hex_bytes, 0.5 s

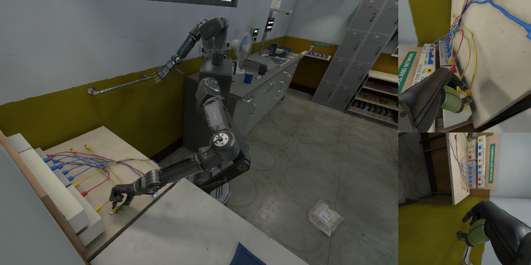R -273 516 1276, -66 73 16, -22 1 -98, 13, tips 15 27 125, 15 67 125, 6 44 74, -10 40 66, -22 39 59. L -277 714 407, -42 73 -54, 79 1 -61, 3, tips 16 -34 124, 16 -59 125, 7 -45 62, -10 -43 56, -22 -42 50. Base. Camera 763, 5 59 80, 100 -9 0

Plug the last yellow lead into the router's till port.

8007FB803800800800DDE80080080080080080080080080080080080080080080076A80F844809813838FEA800800800800800800800800800800800800800800800800800800
